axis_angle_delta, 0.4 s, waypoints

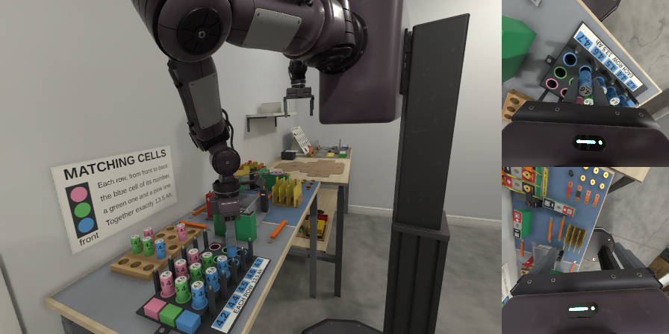R 381 -320 404, 0 0 -100, -82 -57 0, 110. L 279 320 99, 0 0 -100, -73 68 1, 25. Base. Camera -94 710 407, 59 -78 -22, -80 -59 -5

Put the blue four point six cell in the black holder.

right position: 0.0 0.0 0.0
left position: -0.1 0.1 -1.4; rotation: 0.49 -0.78 0.38 0.1; gripper: 0.0
base: 0.0 0.0 0.0
